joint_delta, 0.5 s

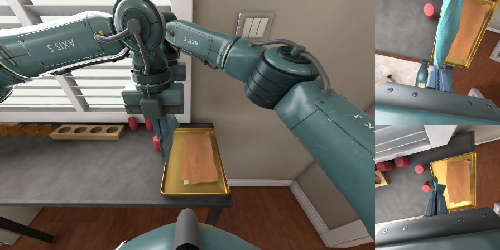R joints 108 -10 -87 40 -79 103 -128, 534 61 228, 1 0 -100, 0 -100 0, 2. L joints 111 28 -80 112 -66 100 -92, 345 62 228, 1 -1 -100, 0 -100 1, 2. Torso joints 255. Base. Head 0 38. Camera 116 0 436, 79 0 -62, 0 -100 0

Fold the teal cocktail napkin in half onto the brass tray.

R500500500500500500500498 B500500500 E499500
